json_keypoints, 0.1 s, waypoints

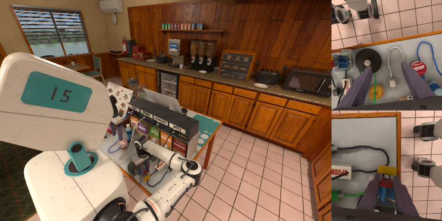R 355 31 111, 0 0 -100, -99 15 0, 29. L 348 272 277, 0 0 -100, 1 100 0, 66. Base. Camera 10 -413 900, 66 54 -52, 63 -77 1
{"right": {"points": [354.8, 32.0, 230.6, 379.0, 27.7, 110.6, 330.5, 35.3, 110.6]}, "left": {"points": [348.1, 272.1, 397.2, 348.3, 315.3, 277.2, 347.8, 229.2, 277.1]}, "base": [0.0, 0.0, 0.000]}

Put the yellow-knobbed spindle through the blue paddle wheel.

{"right": {"points": [354.4, 32.0, 215.0, 387.1, 26.3, 95.1, 321.9, 37.0, 95.0]}, "left": {"points": [347.7, 272.3, 397.2, 347.8, 315.3, 277.2, 348.3, 229.2, 277.2]}}
